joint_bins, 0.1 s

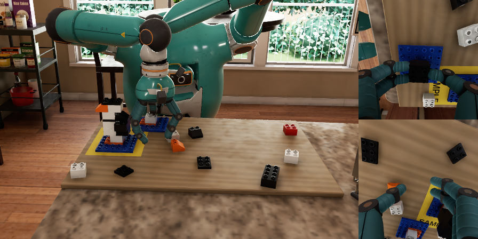R joints 123 43 -84 76 106 -89 134, 561 -52 74, 1 -1 -100, 26 -97 1, 43, tips 0 -31 145, 12 29 146, -12 29 147. L joints 144 34 -100 107 -58 66 83, 359 -57 61, -1 0 -100, 99 -13 -1, 26, tips 0 23 129, 12 -20 130, -12 -20 130. Torso joints 421. Base. Camera 1361 -25 438, -93 3 -38, 3 100 1

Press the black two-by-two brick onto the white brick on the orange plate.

128 128 128 128 128 128 128 88 128 128 128 128 128 128 128 128 128 128 128 128 128 128 128 128 22 128 128 128 128 128 128 128 128 128 128 128 128 128
